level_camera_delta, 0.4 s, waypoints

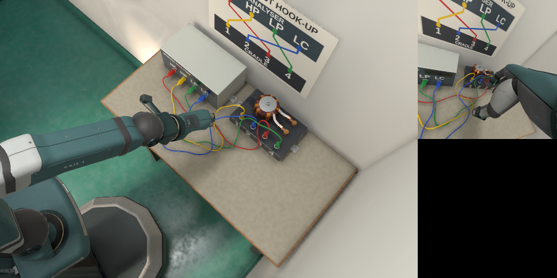R -46 854 360, -2 97 23, 96 -5 26, 41, tips 15 8 124, 15 85 126, 6 43 75. Camera 1087, -1 94 35, 100 2 0

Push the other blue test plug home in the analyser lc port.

R503475476485481485500t500500500i500500500m500500500
